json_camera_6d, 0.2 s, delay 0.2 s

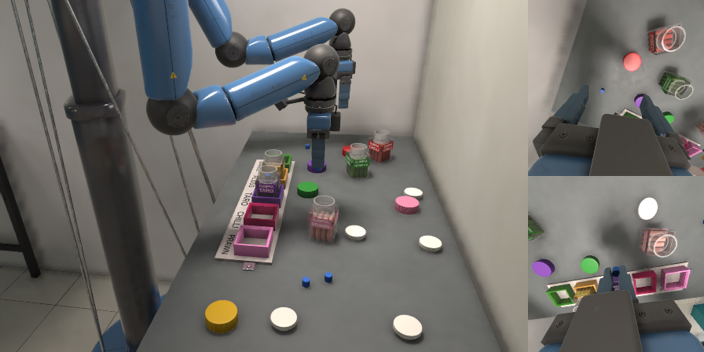R 126 -36 956, 3 89 45, -16 45 -88, 14. L 226 -236 1267, 2 89 45, 18 44 -88, 94. Base. Camera 541, -2 -89 -45
{"right": {"position": [0.126, -0.036, 0.956], "rotation": [0.986, 0.043, -0.159, -0.162, 0.446, -0.880], "gripper": 0.014}, "left": {"position": [0.226, -0.236, 1.267], "rotation": [0.983, -0.104, 0.153, 0.183, 0.442, -0.878], "gripper": 0.094}, "base": [0.000, 0.000, 0.000]}

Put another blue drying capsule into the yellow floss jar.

{"right": {"position": [0.065, -0.072, 1.028], "rotation": [0.986, 0.048, -0.157, -0.162, 0.452, -0.877], "gripper": 0.011}, "left": {"position": [0.226, -0.236, 1.267], "rotation": [0.983, -0.104, 0.153, 0.183, 0.441, -0.878], "gripper": 0.094}, "base": [0.000, 0.000, 0.000]}
